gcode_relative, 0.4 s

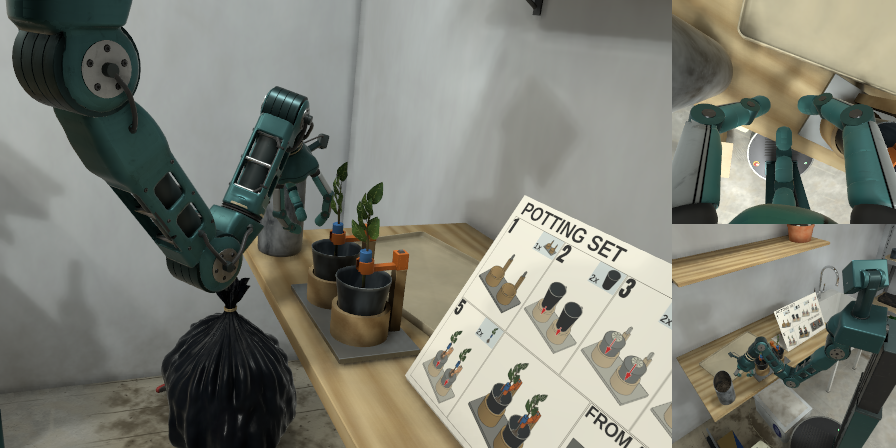R 534 101 990, 31 -8 -95, -42 -91 -6, 33, tips 0 -25 152, 22 13 152, -22 13 152. Base. Camera -228 -717 1367, 68 66 -32, 71 -70 7

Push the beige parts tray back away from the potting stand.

G91 G1 X33.2 Y-25.8 Z-23.5 A-17.3 B-1.0 C5.4 S33.2
